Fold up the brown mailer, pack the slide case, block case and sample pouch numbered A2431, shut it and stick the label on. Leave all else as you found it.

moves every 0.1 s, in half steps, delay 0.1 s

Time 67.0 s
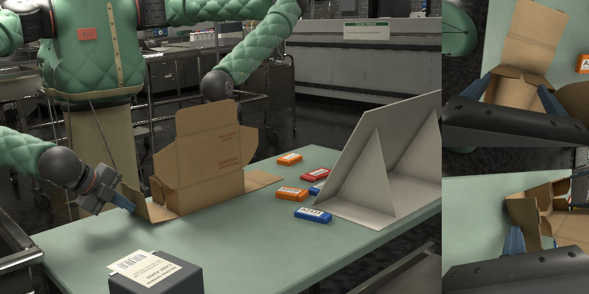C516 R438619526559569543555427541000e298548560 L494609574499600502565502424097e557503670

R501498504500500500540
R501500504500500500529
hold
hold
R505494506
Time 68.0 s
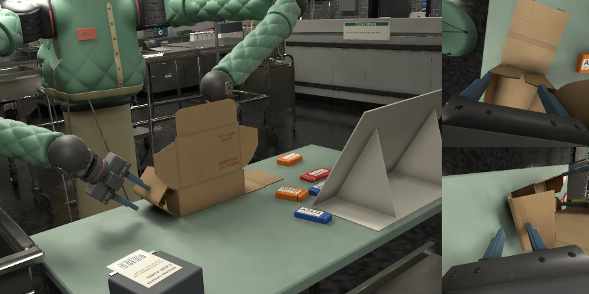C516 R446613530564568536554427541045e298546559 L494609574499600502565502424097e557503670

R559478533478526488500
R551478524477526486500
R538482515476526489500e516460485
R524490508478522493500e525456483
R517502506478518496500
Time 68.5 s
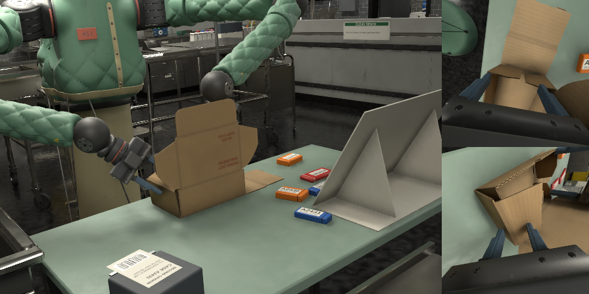C516 R459608536576565508556429542045e298538557 L493609573499600502565502424097e557503670

R511512503477514502500e512540508
R511516503474512510500
R511514503475508514500
R511510503485504511500
hold
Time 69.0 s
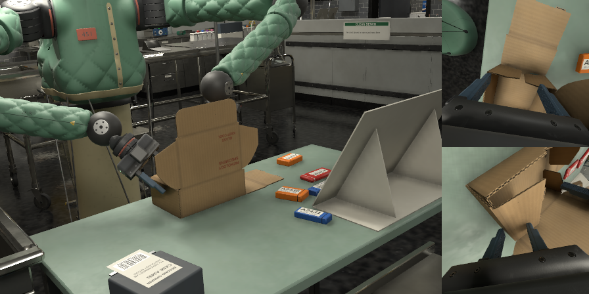C516 R462608537573566482565441549046e300542557 L494609573499600502565502424098e557503670

hold
R504504504
R504504504500498500500 L500520503500500500492
R506506503495498507500 L501520501
R506508503492496512500
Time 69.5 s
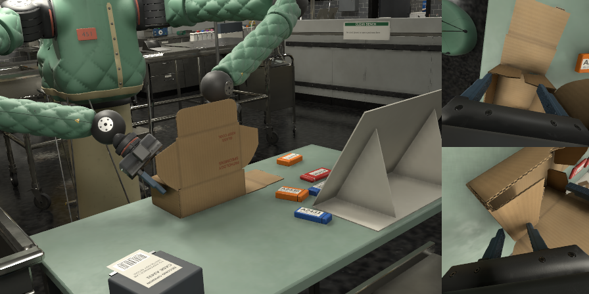C516 R463609537570567477567447551046e301543557 L494609573499600501565501424091e557503670

R506508503489496515500 L503520503
R506508503486496518500
R504512504483498523500e544484489 L504522502
R503516503477500529500e554482489
R501520501476500530500 L504522502
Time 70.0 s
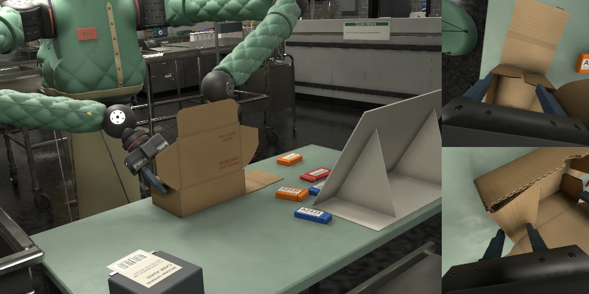C516 R463610537558575469574467559046e308539555 L494609573498600502566503425090e557503670

R499526499477500531500
R493532495477500531500
R489528491479500527500
R485522489488500516500e528498499
R486516491e510498499
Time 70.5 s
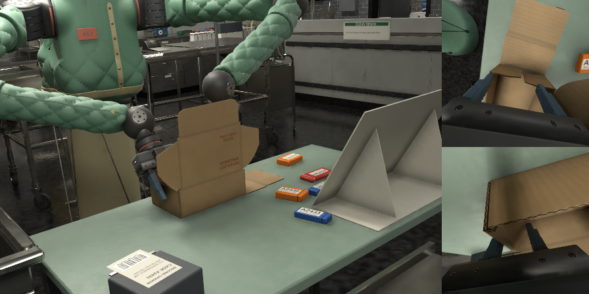C516 R462617536538580454578499562045e320536553 L494609573498600503566503425090e556503670

R490508495
hold
R497500500
hold
hold
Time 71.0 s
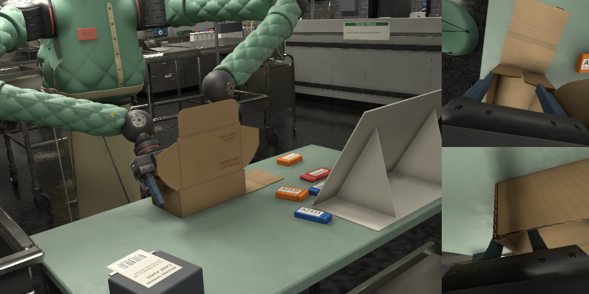C516 R461619535538580453578500562045e321535553 L494609573498600503566504425090e556503670

R503500500500500500462
R506500497
R507500496
R503500492
hold
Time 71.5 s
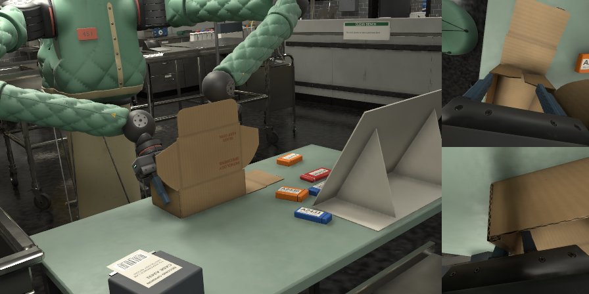C516 R462619535538580454578499563023e321536553 L494609573498600502566503425090e556503670

hold
R501504499
R504506502497500503500
R506514503
R506524503
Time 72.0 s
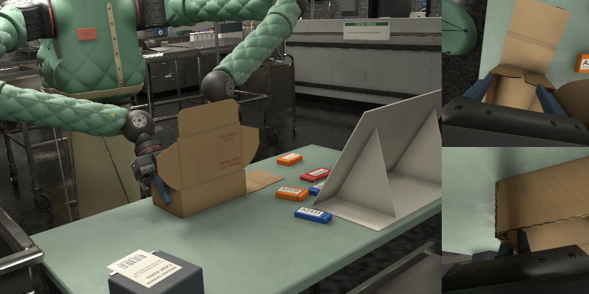C516 R461619533537580453578500562009e321535553 L494610573499600502566502425090e556503670

R506532503500500500497
R504534504
R504536504
R504542504
R506540503
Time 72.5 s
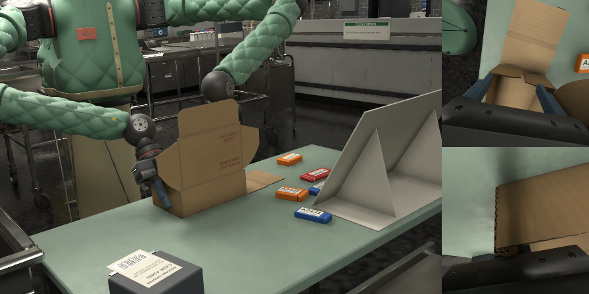C516 R461622533536581454578500563010e322537553 L494610573499600502566502425090e556504670

hold
R507538502
hold
hold
R508530500e507518505 L508486506500500500460
R507522499e507518505 L516454512500496500460
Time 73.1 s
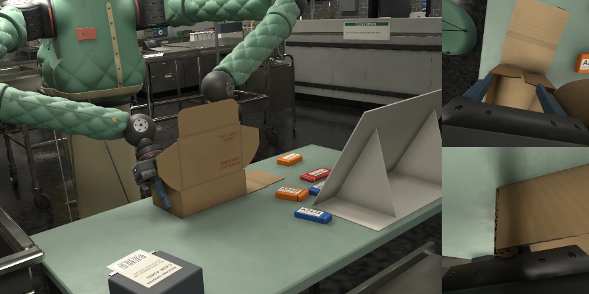C516 R461623534536582455578500563009e323537553 L494609573499600502566502425090e556504669

R509514498e507516505 L522450518500484500460
R509506498 L521464524500470500460
L520482525499464499462
R501504499 L519492524499464499500
L516494521500464500500e505502512
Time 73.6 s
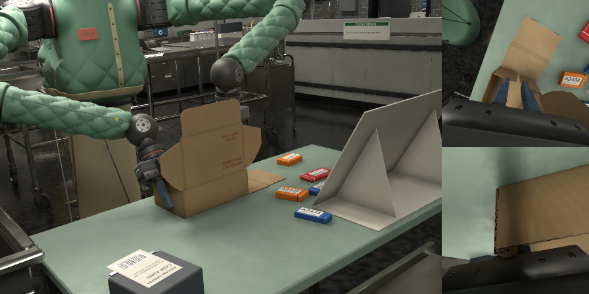C516 R463623533536582456578500563009e323536553 L500602577499600501579502439025e560499678

L517496522501464499500e505500512
L517498519501464499500e505504512
L519500521500464500500e505506512
L519498521499466499500
L519498521499464499500
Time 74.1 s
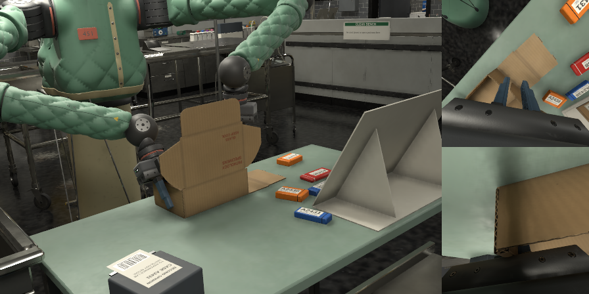C516 R463622533536582455578500563009e323536553 L506601582498600501595502469024e563499685

R499508499496500496500 L522504521500464500500
L527502521500464500500
L533502521501464499500
L534504520501464499500
L534504520499466499500e505504517
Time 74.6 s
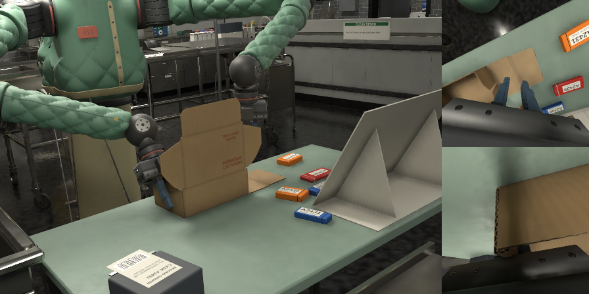C516 R463622533536582455578500563009e323535553 L514602588499600501600501506024e566500693

L534504523499464499500
R499506499 L534502523500464500500
L536502522500464500500
L536504522500464497500
L536504522500466497500
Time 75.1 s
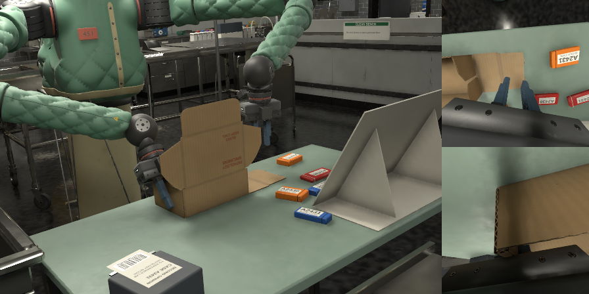C516 R463622533536582455578500563009e323536553 L525604593499600500592501539024e569500702

L536508522500466500500e503506516
L532514520500466500500e501508507
L521530514500476500500e500516497
L510544508500488500500e497522484
L501530501e495516480
